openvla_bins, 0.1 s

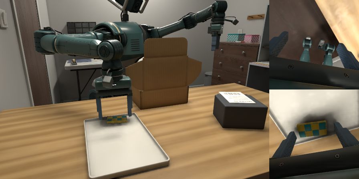R -65 81 621, 4 96 29, -98 9 -17, 86. L 447 -232 1032, 2 96 29, -51 26 -82, 110. Base. Camera 288, -2 -96 -29

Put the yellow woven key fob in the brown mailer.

128 131 129 128 128 128 199 128 128 128 128 128 128 255 128 128 128
